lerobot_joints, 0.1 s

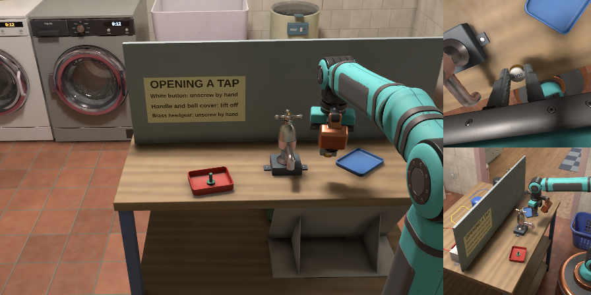R joints 19 -12 114 0 79 -165, 501 -148 944, 0 0 -100, -56 -83 0, 22. Camera -412 582 1646, 78 -35 -52, -42 -91 -2
{"j1.pos": 18.6, "j2.pos": -12.4, "j3.pos": 113.6, "j4.pos": 0.1, "j5.pos": 78.8, "j6.pos": -164.7, "grip.pos": 20}

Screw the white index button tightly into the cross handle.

{"j1.pos": 17.1, "j2.pos": -11.8, "j3.pos": 106.3, "j4.pos": 0.1, "j5.pos": 85.6, "j6.pos": -166.7, "grip.pos": 12}
